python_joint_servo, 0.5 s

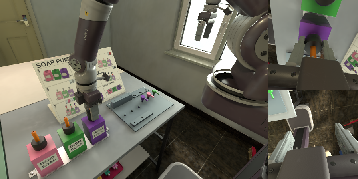R joints 17 4 17 119 0 40 -16, 348 -276 362, 0 0 -100, 0 -100 0, 94. L joints 27 43 36 77 0 24 63, 428 375 130, 0 0 -100, 100 -1 0, 37. Torso joints 860. Base. Camera 35 536 519, 59 -59 -55, -68 -73 5
right.servo_j([0.289, 0.064, 0.297, 2.078, -0.007, 0.701, -0.284])
right.gripper.move(0.094)
left.servo_j([0.468, 0.752, 0.632, 1.338, -0.008, 0.421, 1.105])
left.gripper.move(0.037)
torso.move(0.860)
base.move(0.000, 0.000, 0.000)

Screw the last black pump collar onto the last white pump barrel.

right.servo_j([0.287, 0.065, 0.297, 2.076, -0.007, 0.703, -0.281])
left.servo_j([0.470, 0.762, 0.629, 1.335, -0.004, 0.416, -0.002])
left.gripper.move(0.032)
